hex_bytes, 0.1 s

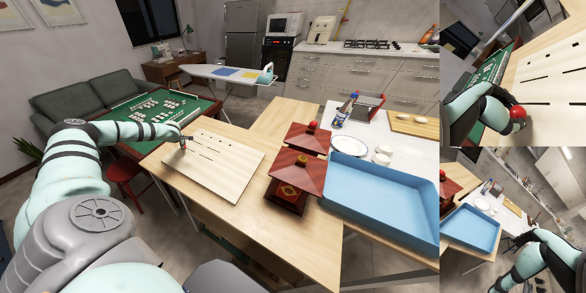R 449 181 17, 0 100 -1, 83 1 55, 81, tips 13 -10 103, 18 89 104, 3 90 105. L -231 536 582, 0 100 0, 18 0 -98, 23, tips 13 -21 104, 18 -57 105, 4 -57 105. Base. Head 33 38. Camera 609, -4 69 73, 100 6 0

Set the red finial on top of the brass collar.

7FB8008018008008000008008008008008008008008008008DA8A07808017FE809E558007F37FF7F88127FD800800800800800800800800
